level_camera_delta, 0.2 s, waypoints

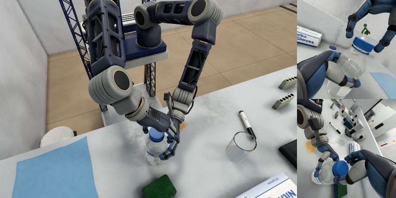R 16 446 262, 0 100 0, 99 0 -17, 56, tips 13 5 105, 17 74 106, 4 73 106, -10 74 102. L 11 535 261, -84 27 -48, -50 -1 87, 68, tips 12 0 104, 18 -79 105, 3 -80 105, -11 -80 102. Camera 619, -2 75 66, 100 3 0

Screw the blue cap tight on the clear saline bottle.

R500500500500500500501t500500500i500500500m500500500r500500500 L500500500500500500485t501462496i499524499m500512499r500506500
